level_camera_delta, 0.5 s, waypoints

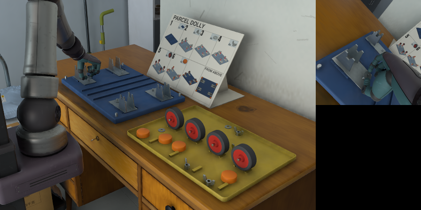R -286 621 1506, 1 100 2, 62 -2 78, 9, tips 18 30 107, 18 62 109, 6 45 65, -10 41 58, -22 41 52. Base. Camera 661, 0 44 90, 100 0 0

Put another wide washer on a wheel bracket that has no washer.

R499503500500501500491t500503498i501495497m500500500r500500500l501499501 B500500500
